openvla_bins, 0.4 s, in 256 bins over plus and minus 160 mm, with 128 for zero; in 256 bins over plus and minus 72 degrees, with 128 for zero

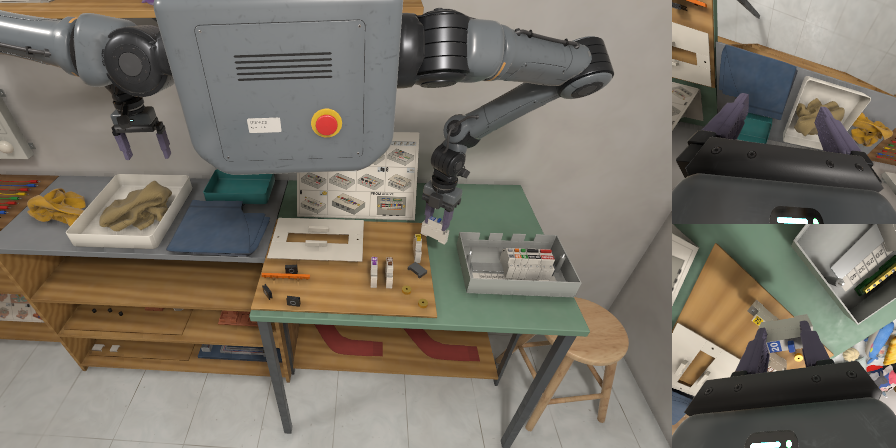R 296 -7 1193, 2 77 64, 77 40 -50, 44. L -508 -191 1101, 3 77 64, -100 3 0, 94. Base. Camera 926, -3 -77 -64

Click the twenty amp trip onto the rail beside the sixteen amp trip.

169 135 121 127 82 89 93 128 128 128 128 128 128 255 128 128 128
